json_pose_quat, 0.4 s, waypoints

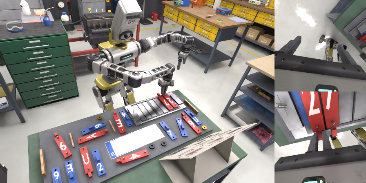R 363 164 49, 1 -7 -100, -26 -96 6, 14. L 319 399 184, 0 0 -100, 24 -97 0, 110. Base. Camera 930 -695 860, -54 55 -63, 67 74 7
{"right": {"position": [0.363, 0.164, 0.049], "rotation": [0.032, 0.991, -0.129, 0.007], "gripper": 0.014}, "left": {"position": [0.319, 0.399, 0.184], "rotation": [0.001, 0.992, 0.123, -0.001], "gripper": 0.110}, "base": [0.000, 0.000, 0.000]}

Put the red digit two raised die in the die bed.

{"right": {"position": [0.363, 0.161, 0.047], "rotation": [0.002, 0.992, -0.129, 0.003], "gripper": 0.000}, "left": {"position": [0.320, 0.399, 0.184], "rotation": [-0.002, 0.993, 0.120, 0.001]}}
